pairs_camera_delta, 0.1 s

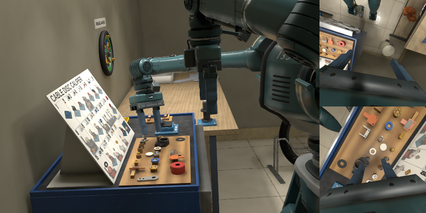R -27 78 1235, 17 98 -2, -75 12 -65, 50. L 103 -12 795, 8 96 26, 1 26 -97, 110. Base. Camera 466, -8 -96 -26

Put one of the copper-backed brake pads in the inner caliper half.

R: position x=-16 y=+18 z=-62 rotation rx=-3.8 ry=+15.8 rz=+0.5 | L: position x=+0 y=+0 z=+0
